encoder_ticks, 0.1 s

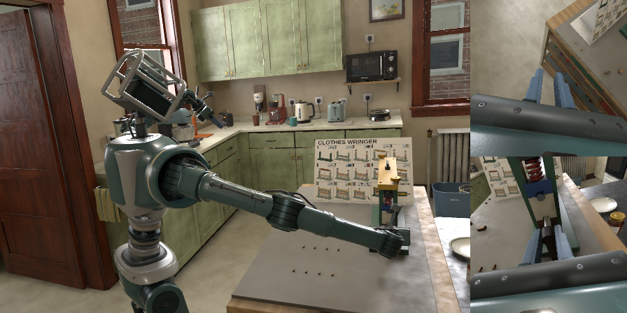R joints 65 59 -95 40 12 54 -113, 617 -479 108, 78 57 -26, 60 -80 2, 21. L joints 118 73 -92 96 -86 74 10, 528 390 388, 63 -16 -76, -25 -97 -1, 20. Torso joints 493. Base. Camera -333 -1186 655, 49 84 -23, 85 -53 -10
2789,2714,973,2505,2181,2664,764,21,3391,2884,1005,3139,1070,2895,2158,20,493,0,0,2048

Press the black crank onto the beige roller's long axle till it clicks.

2790,2713,973,2506,2176,2662,771,0,3389,2883,1005,3135,1071,2893,2155,20,493,0,0,2049
